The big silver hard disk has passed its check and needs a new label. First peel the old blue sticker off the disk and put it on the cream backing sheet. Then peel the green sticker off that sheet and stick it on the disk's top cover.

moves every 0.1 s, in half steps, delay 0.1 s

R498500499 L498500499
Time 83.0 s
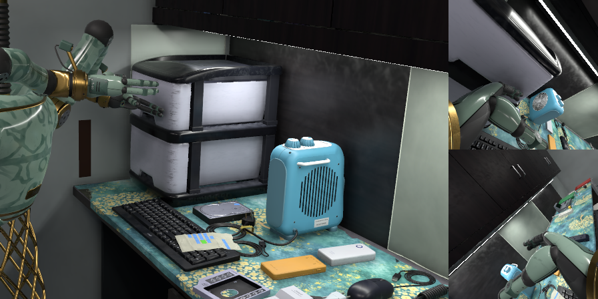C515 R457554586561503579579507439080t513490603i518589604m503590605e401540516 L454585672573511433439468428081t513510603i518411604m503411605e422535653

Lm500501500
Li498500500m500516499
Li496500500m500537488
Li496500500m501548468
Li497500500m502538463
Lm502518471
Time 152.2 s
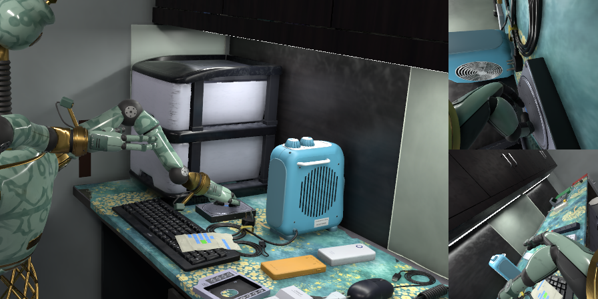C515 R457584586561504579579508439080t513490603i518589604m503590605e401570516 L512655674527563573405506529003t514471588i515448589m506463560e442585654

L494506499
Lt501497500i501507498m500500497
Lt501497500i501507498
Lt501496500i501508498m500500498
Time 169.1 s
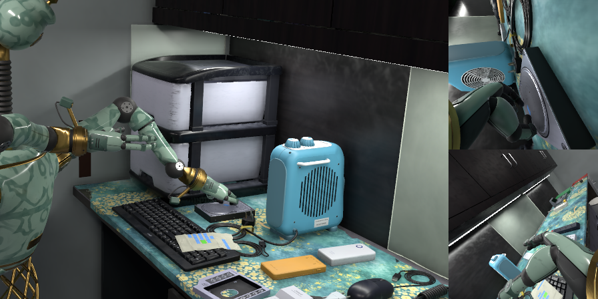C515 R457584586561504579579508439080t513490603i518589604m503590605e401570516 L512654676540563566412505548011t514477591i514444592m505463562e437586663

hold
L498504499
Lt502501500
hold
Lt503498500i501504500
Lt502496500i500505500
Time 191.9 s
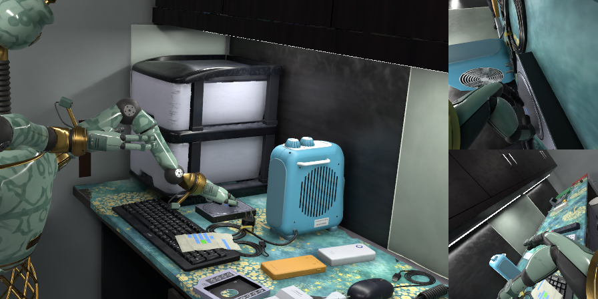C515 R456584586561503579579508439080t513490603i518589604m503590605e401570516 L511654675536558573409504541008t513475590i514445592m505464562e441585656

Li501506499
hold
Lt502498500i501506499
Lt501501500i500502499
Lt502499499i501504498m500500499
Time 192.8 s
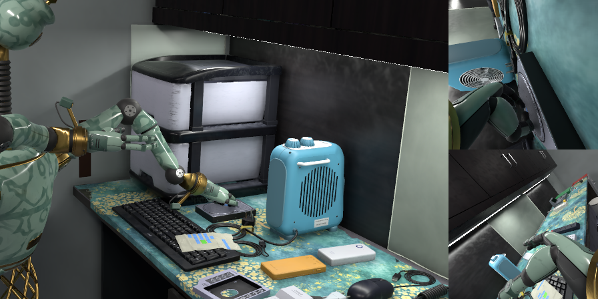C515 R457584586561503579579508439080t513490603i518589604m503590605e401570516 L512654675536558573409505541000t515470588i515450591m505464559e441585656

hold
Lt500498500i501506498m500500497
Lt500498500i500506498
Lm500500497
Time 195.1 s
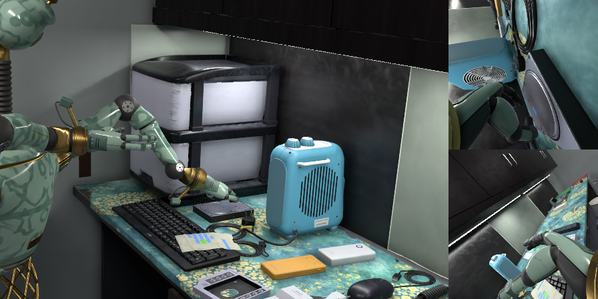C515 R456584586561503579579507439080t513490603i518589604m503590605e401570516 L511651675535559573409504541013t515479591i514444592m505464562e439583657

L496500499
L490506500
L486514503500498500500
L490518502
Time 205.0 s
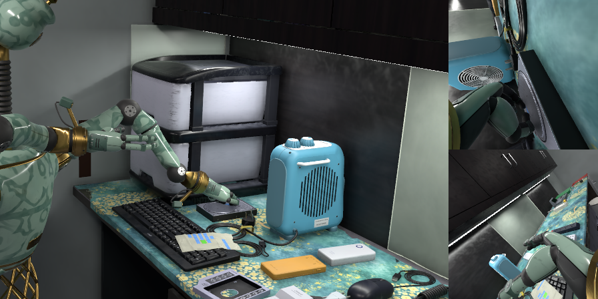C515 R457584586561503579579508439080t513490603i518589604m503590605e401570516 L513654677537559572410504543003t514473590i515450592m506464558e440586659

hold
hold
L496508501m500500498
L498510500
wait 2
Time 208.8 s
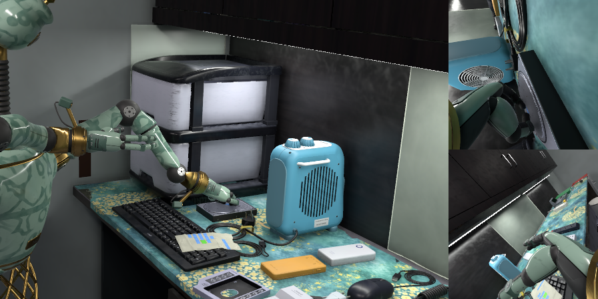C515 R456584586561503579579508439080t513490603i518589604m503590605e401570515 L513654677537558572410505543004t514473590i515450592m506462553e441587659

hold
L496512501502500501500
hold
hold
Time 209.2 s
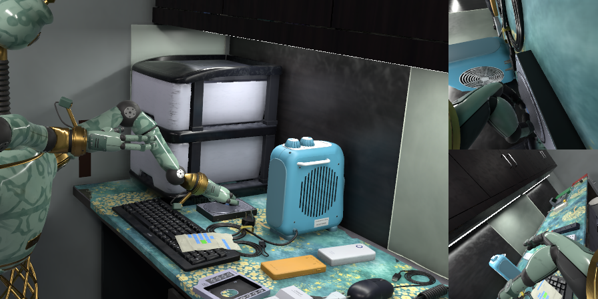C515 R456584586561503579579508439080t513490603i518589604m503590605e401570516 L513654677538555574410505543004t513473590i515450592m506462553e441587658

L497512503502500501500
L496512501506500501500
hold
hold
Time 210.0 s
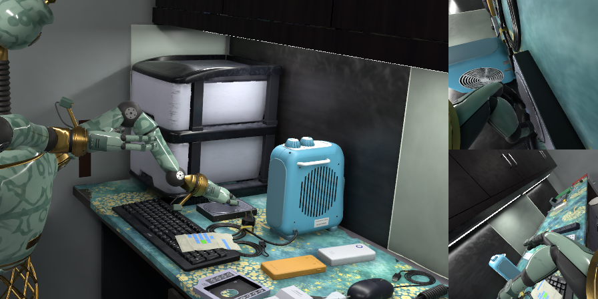C515 R457584586561503579579508439080t513490603i518589604m503590605e401570515 L513654677538553576410504543004t514473590i515450592m506462553e442587657

Li503516490
hold
Lt503486492
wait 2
L496502499
hold
L496500499
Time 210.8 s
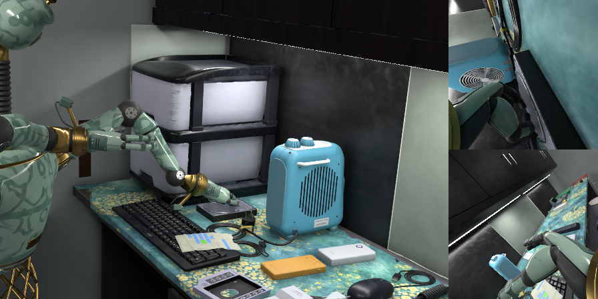C515 R457584586561504579579508439080t513490603i518589604m503590605e401570516 L513654677539553576410504543004t514473591i516451593m506462553e441587657

hold
hold
L495498497
hold
L498496499
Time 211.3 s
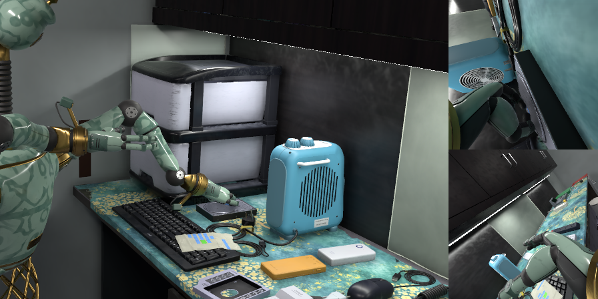C515 R457584586561504579579508439080t513490603i518589604m503590605e401570515 L513654677538553576410504543004t515473591i516451593m506462553e441587657

Lt501489495i501512493m500500499
Lt501494497i501508495
hold
Lt502491495i497510493
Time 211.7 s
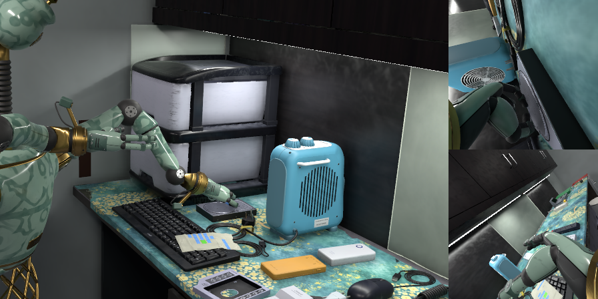C515 R456584586561503579579507439080t513490603i518589604m503590605e401570515 L513653677538553576410504543005t514473591i519451593m506462552e441586657

Lt502492496i499509495
L496496499t501493497i500507496
hold
hold
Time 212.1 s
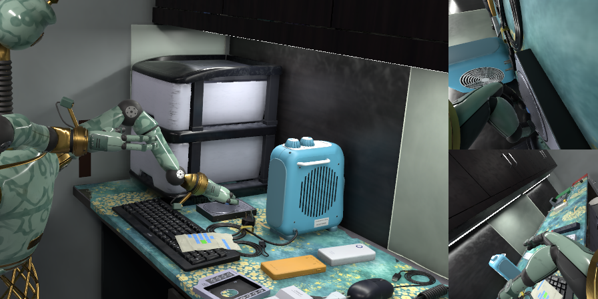C515 R457584586561504579579508439080t513490603i518589604m503590605e401570515 L513653677538553576410504543004t515474591i515451592m506462552e441586657

hold
hold
hold
Lt500494497i501506497
hold
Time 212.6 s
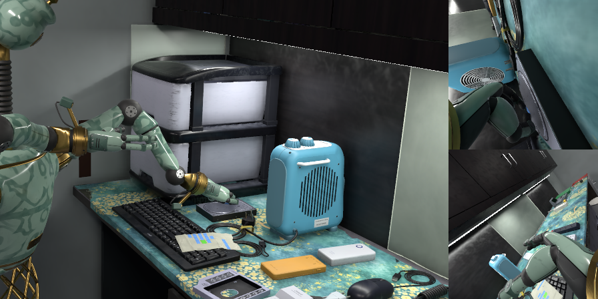C515 R457584586561504579579508439080t513490603i518589604m503590605e401570515 L513653677538553576410504543004t515474591i515451592m506462552e441586657

hold
Lt500495498i501505498
Lt500496498i501504498m500500501
hold
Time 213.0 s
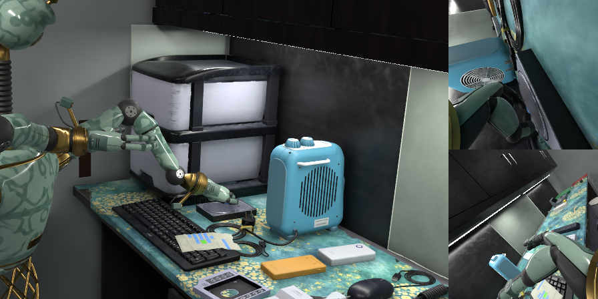C515 R457584586561504579579508439080t513490603i518589604m503590605e401570515 L513653677538553576410504543004t515474591i515451592m506462552e441586657

Lm500501502
Lt500497499m500501502
hold
Lm500500502
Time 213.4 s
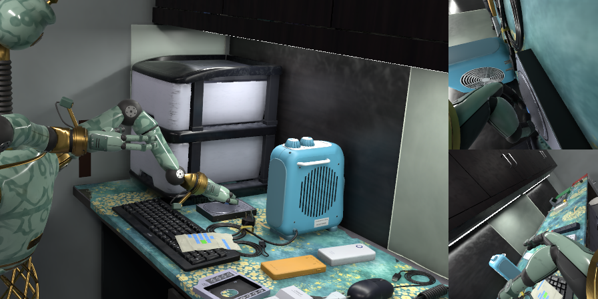C515 R457584586561504579579508439080t513490603i518589604m503590605e401570515 L513653677538553576410504543004t515474591i515451592m506463554e441586657

Li500503498
Lm500500502
hold
hold
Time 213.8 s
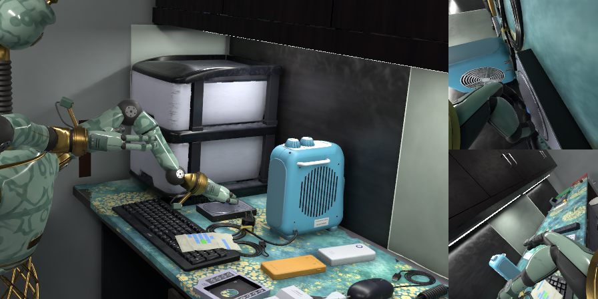C515 R457584586561504579579508439080t513490603i518589604m503590605e401570515 L513653677538553576410504543004t515474591i515451592m506463556e441586657

L498498499
L498494499
L498492499
L498490499
L498488499
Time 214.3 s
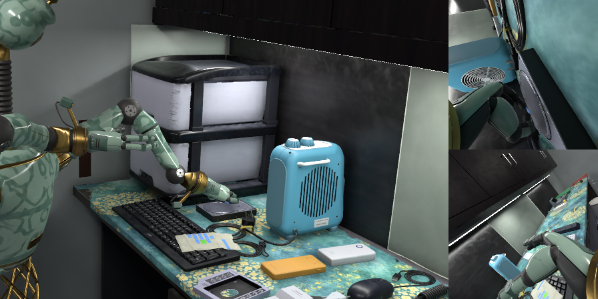C515 R457584586561504579579508439080t513490603i518589604m503590605e401570515 L513652677538553576410504543004t515474591i515451592m506463557e440585657

L496486499
hold
hold
L498498499
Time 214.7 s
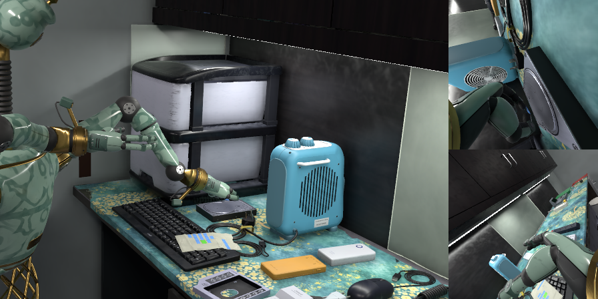C515 R457584586561504579579508439080t513490603i518589604m503590605e401570515 L513650677538553576410504543004t515474591i515451592m506463557e440584657

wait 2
L497490497
L496480491
L493472481500504500500
L492468469500508502500e488478493
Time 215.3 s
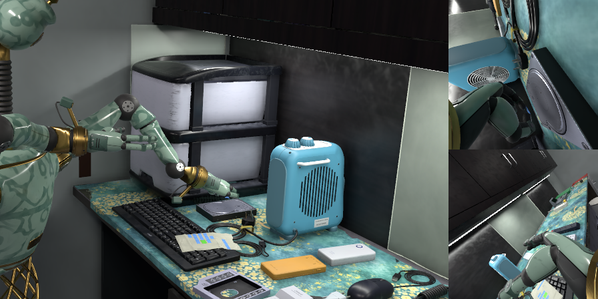C515 R457584586561504579579508439080t513490603i518589604m503590605e401570515 L513646675539553575410504544004t515474591i515451592m506463557e438581655

L489470453499512502500
L487474439497516503500
L485478430497520505500
L484482426497524505500
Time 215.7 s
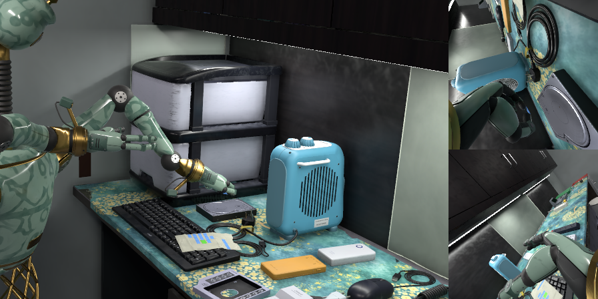C515 R457584586561503579579507439080t513490603i518589604m503590605e401570515 L511641664545555570415503553004t515474591i515451592m506463557e436576654

L484486426495524505500
L486490425495524505500
L486492425497526505500
L483496424497526505500e497496497
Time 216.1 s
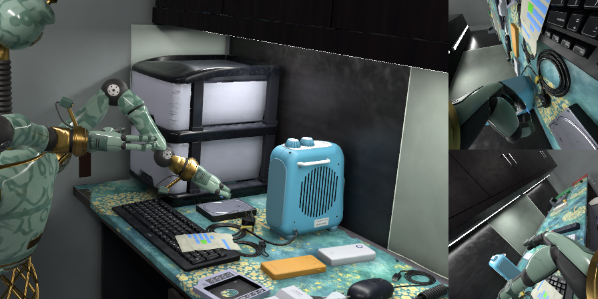C515 R457584586561504579579508439080t513490603i518589604m503590605e401570516 L508639645556559558428501569004t515474591i515451592m506463557e432571649

L483498424495526505500
L486498425495526505500
L486500425495524505500
L486502425495524505500
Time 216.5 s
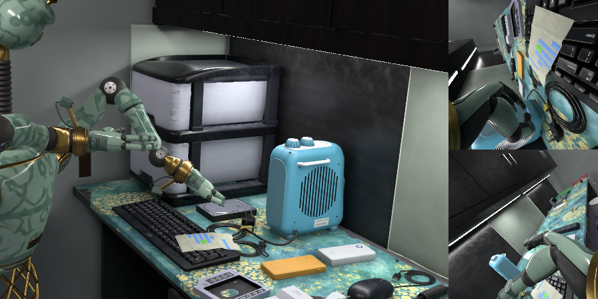C515 R457584586561504579579508439080t513490603i518589604m503590605e401570516 L506639628563563545442500581004t515474591i515451592m506463557e432570647

L486504425495526503500
L486508425495526503500
L484512426495524505500
L484512428497522505500
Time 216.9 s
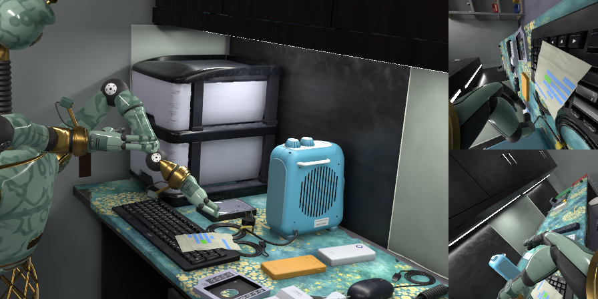C515 R457584586561504579579508439080t513490603i518589604m503590605e401570516 L503640613568566532456501590004t515474591i515451592m506463557e433571645

L488516435497520503500
L489520445497516503500
L491522463499510502500
L494520477
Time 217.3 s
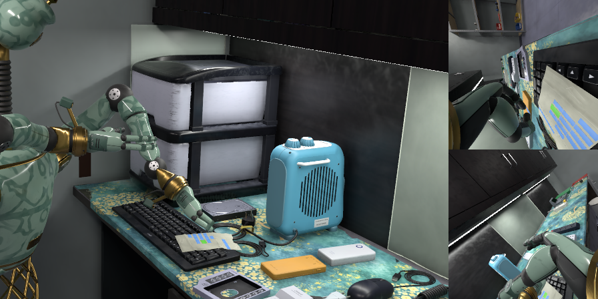C515 R457584586561504579579508439080t513490603i518589604m503590605e401570516 L501644600569569522468502595004t515474591i515451592m506463557e437574641

L497512488
hold
hold
hold
hold
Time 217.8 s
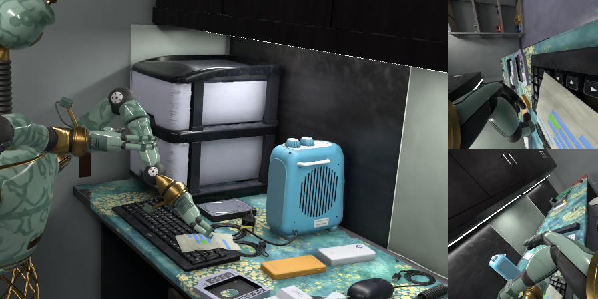C515 R457584586561503579579508439080t513490603i518589604m503590605e401570516 L501646598569569521469502595004t515474591i515451592m506463557e439575639

hold
L497500503
hold
hold
hold
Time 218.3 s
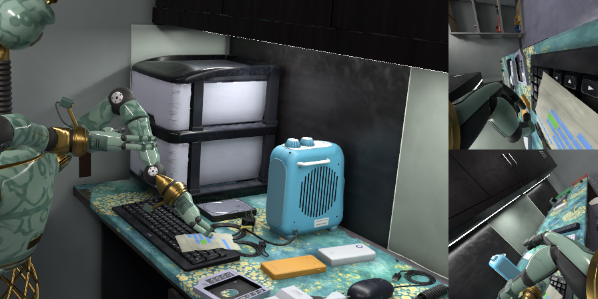C515 R457584586561503579579508439080t513490603i518589604m503590605e401570516 L501647598569569521469502595004t515474591i515451592m506463557e439575639

L498512499e513518509
L498524499500502500500e519526510
L500528500
L498528499
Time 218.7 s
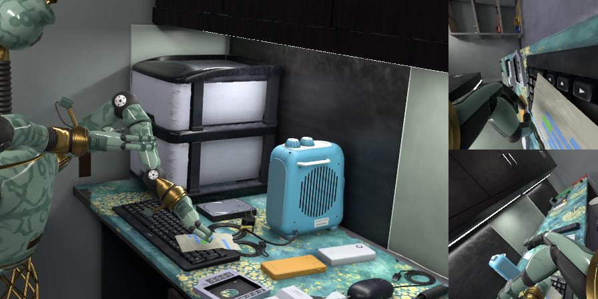C515 R457584586561503579579508439080t513490603i518589604m503590605e401570516 L501650598569569521470502595004t515474591i515451592m506463557e441578641

L498520499
L498512499
L498506499
L496504501i500503499
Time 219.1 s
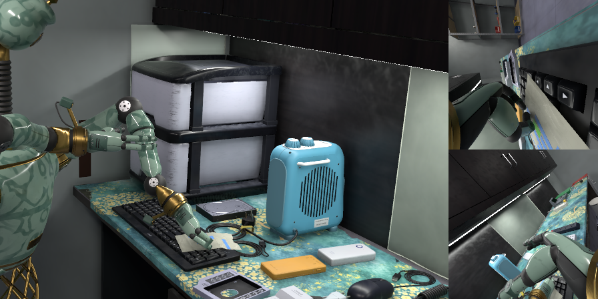C515 R457584586561503579579508439080t513490603i518589604m503590605e401570516 L501654598569569521470502595001t514471590i516453591m506463557e443581641

L498504500
hold
Li500501500
hold
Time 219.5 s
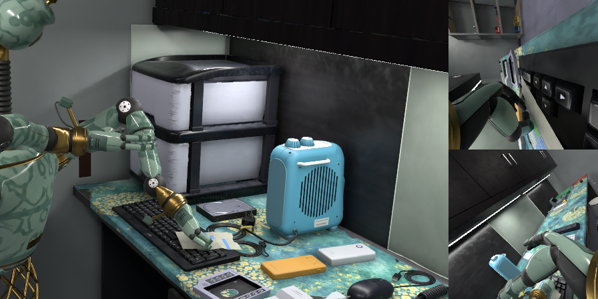C515 R457584586561503579579508439080t513490603i518589604m503590605e401570516 L501654598569569520470502595000t514471589i516455590m506463557e444582641

hold
Li500498500m500500502
Lt500502501i499495501
Lt500503501i499493501
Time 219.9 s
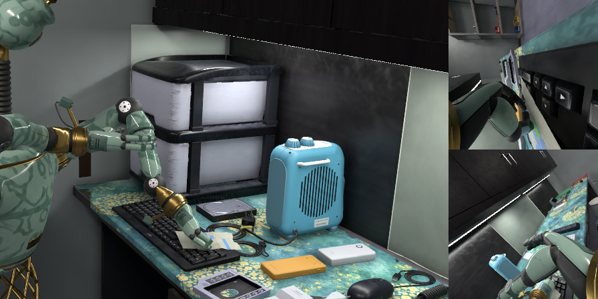C515 R457584586561503579579508439080t513490603i518589604m503590605e401570516 L501654598569569520470502595000t514470589i516454590m506463558e444582641

Lt500504501i499493501m500500502
Li499494501
L498500500t501504502m500500502
L496496501m500500503
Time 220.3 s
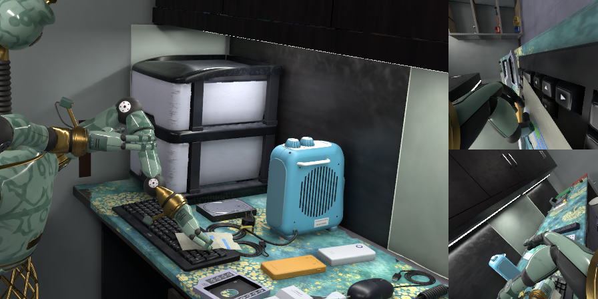C515 R457584586561503579579508439080t513490603i518589604m503590605e401570516 L501654598569569520470502595005t514473589i515447591m506463560e444582641

L496492501
L498492500t501502501i500501500
Lt501500500
Lt500499500
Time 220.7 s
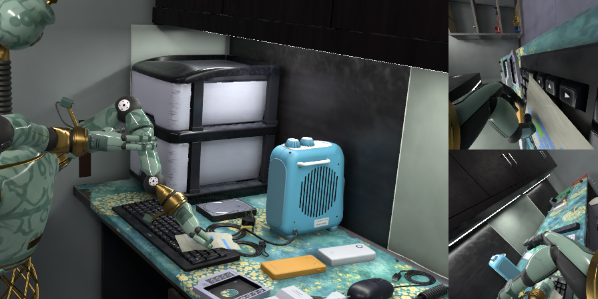C515 R457584586561504579579508439080t513490603i518589604m503590605e401570516 L501653598569569520470502595008t515475591i515446592m506463562e443581641

Lt500495500i501504500
Li501505500
Li501505500
hold
Lt500498499i500502500
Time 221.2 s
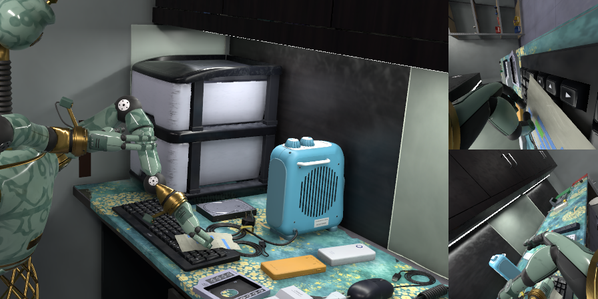C515 R457584586561503579579508439080t513490603i518589604m503590605e401570516 L501653598569569520470502595002t515471591i516451592m506463562e443581641

Lt500502499
Lt500499498i500503498m500500499
Lt500498500i500501500m499500500
L498500500t500497499i500503499
L498508500t500494498i501505498m500500498
L498514500t500500501i500499501m500500501
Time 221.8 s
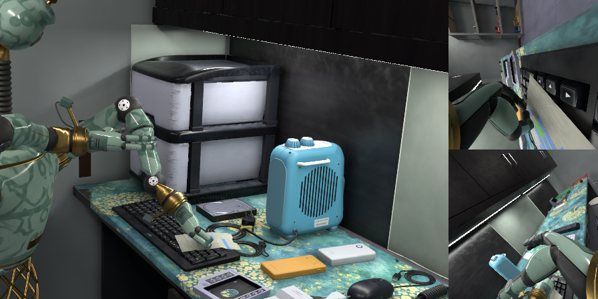C515 R457584586561503579579508439080t513490603i518589604m503590605e401570516 L501653598569569520470502595000t515469590i516454591m505463562e443581641

L498510499m500500501
Li499496502
hold
Lt500502501i499497501
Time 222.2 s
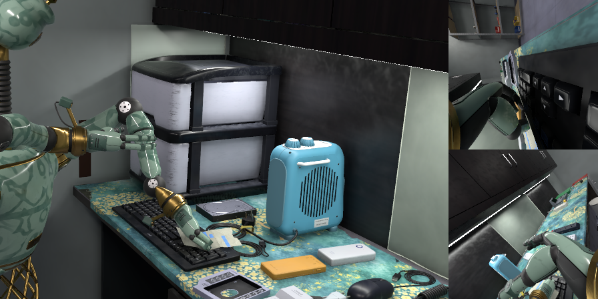C515 R456584586561503579579507439080t513490603i518589604m503590605e401570516 L501654598570569520470502595000t514467590i516454591m505463563e444582641

hold
hold
Lt501502502
hold
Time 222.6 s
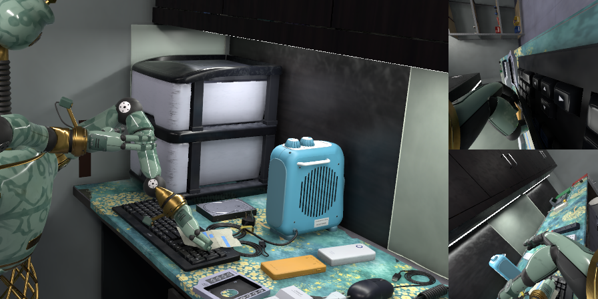C515 R457584586561503579579508439080t513490603i518589604m503590605e401570516 L501655598569569520470502595000t514468590i515452591m505463563e444582641

L499502502t501509502i499493501
L499490502t501515503i498487501
L497480505t501517502i498487500
L492478516t501511500i500495499
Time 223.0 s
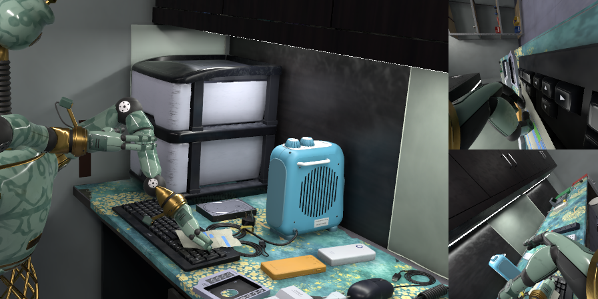C515 R457585586561503579579508439080t513490603i518589604m503590605e401570516 L501653598569569521470502595010t515476592i514444592m505463563e443580641

L486480528t499501498i500501499
L485486532t499496499
L487494532
Lt500497500
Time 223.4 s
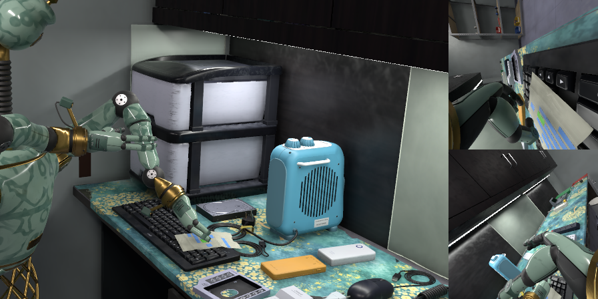C515 R457584586561503579579508439080t513490603i518589604m503590605e401570516 L499650603569569520470502595016t514481591i514442591m505463563e440578646

L497500505
hold
hold
L497508505500496500500
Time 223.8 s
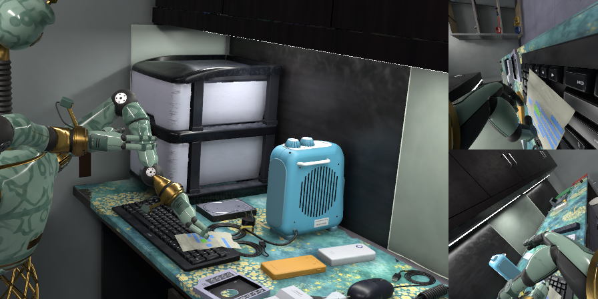C515 R457584586561504579579508439080t513490603i518589604m503590605e401570516 L498650606569569520470502595013t514478591i514442591m505463563e439578648

L498516509500492500500
L498518507
L499516502
L498512499
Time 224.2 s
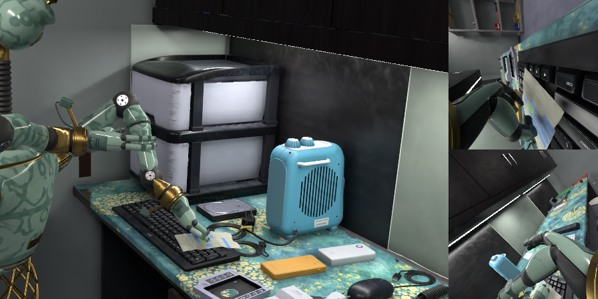C515 R457584586561504579579508439080t513490603i518589604m503590605e401570516 L498653607568569523467502594013t514478591i514442591m505463563e440579648

L498508499
hold
Lt501501500
Lt501499499i500503499m500500499
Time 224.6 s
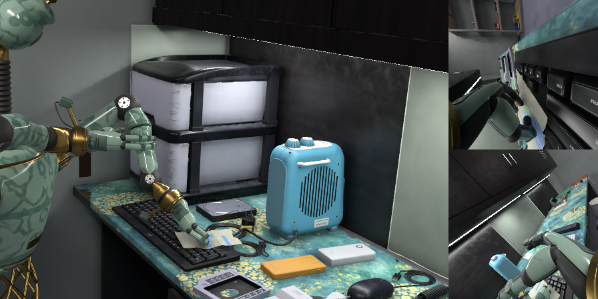C515 R456584586561503579579507439080t513490603i518589604m503590605e401570516 L498654607569569523467502594013t513478590i514442591m505463563e441581648

Lt502497499i501505498m500500497
L498504499t502500500i500500501m501500500
Lt502501501i500498501m500500501
hold
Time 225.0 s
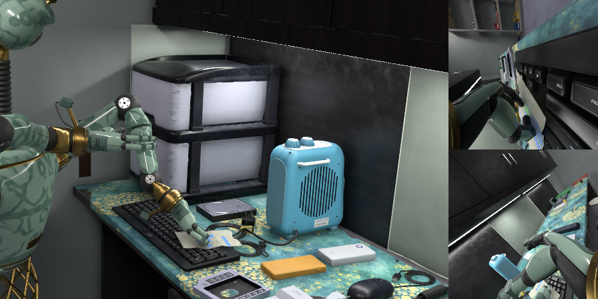C515 R457584586561504579579508439080t513490603i518589604m503590605e401570516 L498654607569569523467502594010t513477589i515445590m505463561e442581648

Lt502501502
Lt501496501i500504501
hold
hold
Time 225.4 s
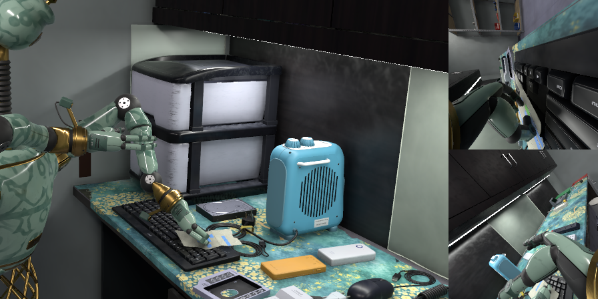C515 R456584586561503579579508439080t513490603i518589604m503590605e401570516 L498654607569569523467502594010t513477590i514444592m505463562e442581647

Lt502497500i501505500
Lt501501500i500501499
Lt501499499i500503498m500500499
Lt501497498i501504497m500500497
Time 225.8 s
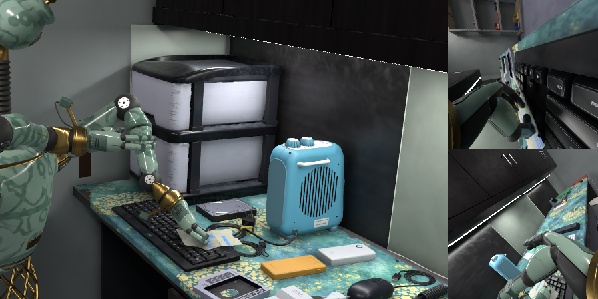C515 R456584586561503579579508439080t513490603i518589604m503590605e401570516 L498654607569569523467502594007t514475591i515447592m505463562e442581647

Li501504498
Li501505499m500500497
Lm500500497
hold
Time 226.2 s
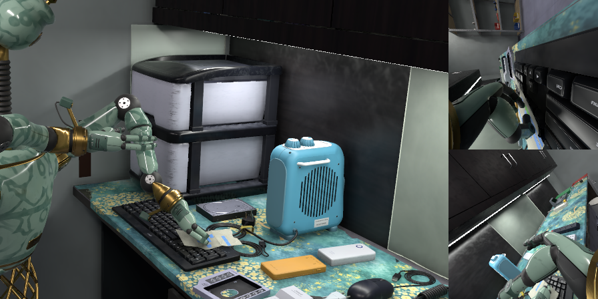C515 R457584586561503579579508439080t513490603i518589604m503590605e401570516 L498654607569569523467502594007t513475590i515447591m505463559e442581647

Li501505498m500500497
hold
hold
L498502500m500500498
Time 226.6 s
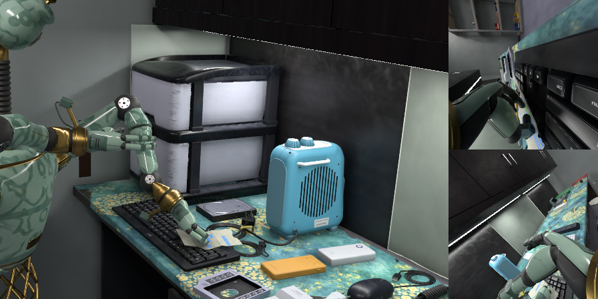C515 R457584586561503579579508439080t513490603i518589604m503590605e401570516 L498654607569569523467502594007t513475590i515448592m505463556e442581647

L498500500
hold
L498500500t501496499m500499498
hold
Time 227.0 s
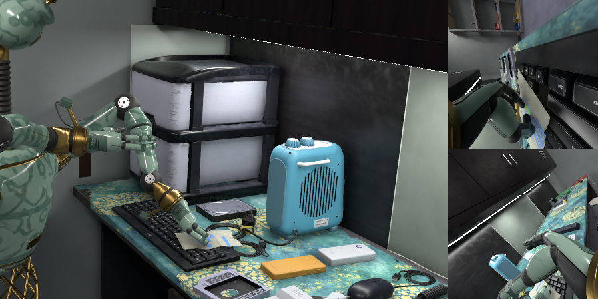C515 R457584586561503579579508439080t513490603i518589604m503590605e401570516 L498654607569569523467502594007t514475590i515448592m505463554e441581648

L498500500
L498498500
hold
L498496500t501497499i500504498
